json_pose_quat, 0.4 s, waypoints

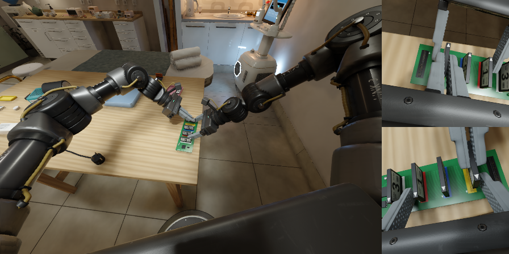R 495 -107 882, 29 68 -67, 92 -39 0, 92. L 540 -97 911, -28 -69 -66, -92 38 -1, 5. Base. Camera 125 -16 1333, 64 -14 -76, -21 -98 0
{"right": {"position": [0.495, -0.107, 0.882], "rotation": [0.224, -0.762, -0.505, -0.338], "gripper": 0.092}, "left": {"position": [0.540, -0.097, 0.911], "rotation": [0.339, 0.505, -0.759, 0.230], "gripper": 0.005}, "base": [0.000, 0.000, 0.000]}

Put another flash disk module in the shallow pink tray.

{"right": {"position": [0.494, -0.109, 0.867], "rotation": [0.215, -0.768, -0.508, -0.325]}, "left": {"position": [0.584, -0.087, 0.936], "rotation": [0.292, 0.575, -0.715, 0.269], "gripper": 0.000}}
